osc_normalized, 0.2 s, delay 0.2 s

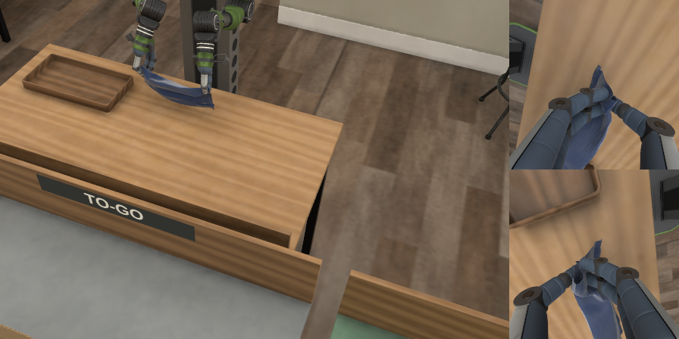R 459 16 123, 0 0 -100, -98 20 0, 0, tips 0 -23 143, 12 -10 142, -12 -9 142. L 456 257 124, 0 0 -100, 94 34 0, 0, tips 0 23 143, 12 9 142, -12 9 142. Base. Camera 1842 950 1347, -64 -23 -73, -37 93 4

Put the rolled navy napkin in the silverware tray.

[0.051, -0.270, 0.004, -0.010, 0.001, -0.056, 1.00, 0.000, 0.000, 0.000, 0.000, 0.000, 0.000, 0.000, 0.000, 0.000, 0.066, -0.270, 0.004, 0.002, -0.002, -0.005, 1.00, 0.000, 0.000, 0.000, 0.000, 0.000, 0.000, 0.000, 0.000, 0.000, 0.000, 0.000, 0.000]
